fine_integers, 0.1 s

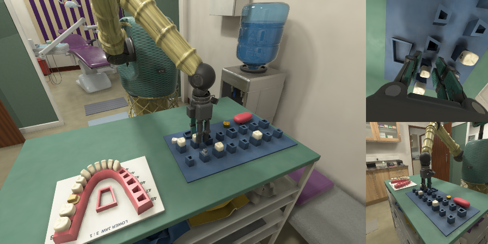R 767 -53 60, 0 0 -100, 100 -6 0, 36. Base. Camera 1250 -351 478, -76 36 -54, 44 90 -2
76735,-5350,6001,22893,21487,-55,3646,0,0,0

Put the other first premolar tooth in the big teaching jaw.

76755,-5375,5975,22888,21489,-42,1442,8,3,1
